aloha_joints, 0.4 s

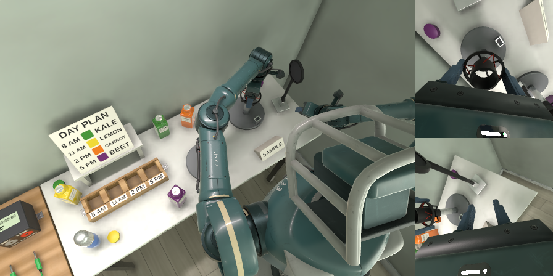R joints 98 65 -116 137 -139 68 121, 422 -238 138, 58 -2 -82, -49 -81 -33, 41. L joints 90 -9 -98 44 -83 84 -67, 547 -65 139, -2 -1 -100, -87 49 1, 82. Torso joints 346. Base. Camera 3 292 1040, 41 -14 -90, -28 -96 2
[1.565, -0.154, -1.718, 0.771, -1.454, 1.470, -1.170, 0.75, 1.705, 1.135, -2.031, 2.383, -2.423, 1.190, 2.107, 0.37, 0.346, 0.000, 0.000, 0.000]

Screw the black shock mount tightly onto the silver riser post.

[1.564, -0.159, -1.717, 0.760, -1.454, 1.471, -1.184, 0.86, 1.705, 1.135, -2.031, 2.384, -2.423, 1.191, 2.107, 0.37, 0.346, 0.000, 0.000, 0.000]
